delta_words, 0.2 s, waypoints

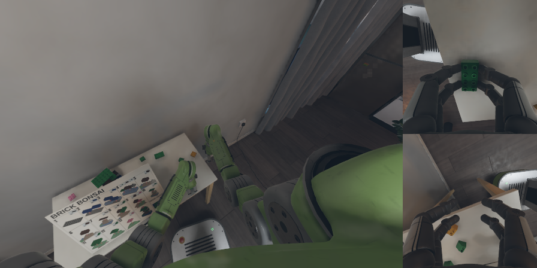R 56 840 438, -1 100 -1, 19 -1 -98, 44, tips 18 -30 147, 18 30 146, -18 30 147, -18 -30 147. L -69 888 262, 0 100 0, -38 0 92, 26, tips 18 21 146, 18 -22 146, -18 -22 146, -18 21 146. Base. Camera 909, 0 81 59, 100 0 0

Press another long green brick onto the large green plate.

R tipaway 0 close 1t500499500i500500500m500500500r500500500 L right 0 close 16t500469485i500542477m500540478r500460477 B500500500
